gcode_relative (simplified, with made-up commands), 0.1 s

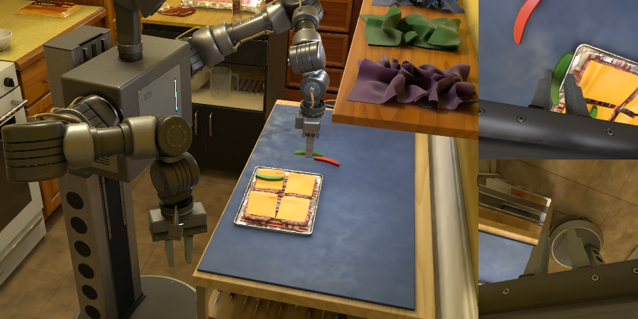R 400 -400 114, 0 0 -100, -76 -65 0, 26. L 493 205 79, 0 0 -100, 28 -96 0, 19. Base. Camera 884 -1220 916, -34 79 -51, 92 40 1

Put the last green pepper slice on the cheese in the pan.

T2 G91 G1 X3.7 Y-23.4 Z0.5 A0.2 B0.0 C-0.5 S16.6
